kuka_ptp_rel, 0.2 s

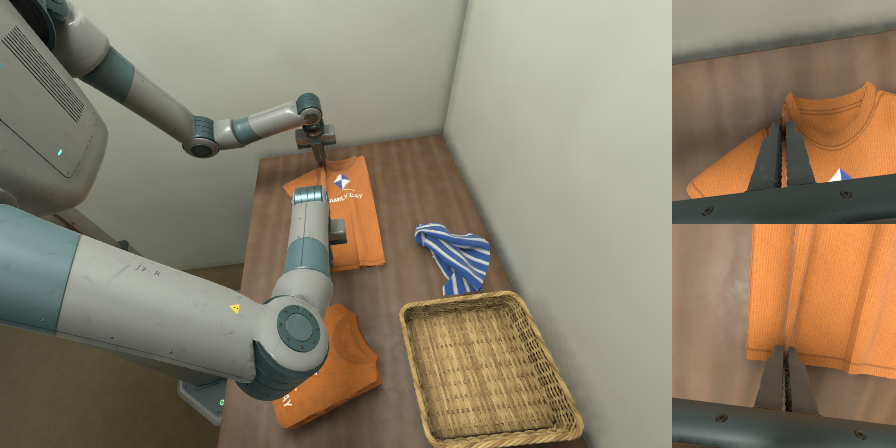R joints 47 24 -91 96 -132 77 0, 463 -71 30, 0 0 -100, 98 -20 0, 5. L joints 14 14 -9 88 4 -99 85, 550 349 32, 4 21 -98, 98 -20 0, 6. Torso joints 924. Base. Camera 457 -519 764, 7 61 -79, 96 -27 -12

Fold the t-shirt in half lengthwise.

R: PTP_REL {A1 1.03, A2 0.32, A3 0.58, A4 0.45, A5 1.16, A6 0.74, A7 -0.50}
R: GRIP(0.0)
L: PTP_REL {A1 1.07, A2 -0.16, A3 0.07, A4 0.38, A5 0.03, A6 -1.15, A7 -0.16}
L: GRIP(6.8)
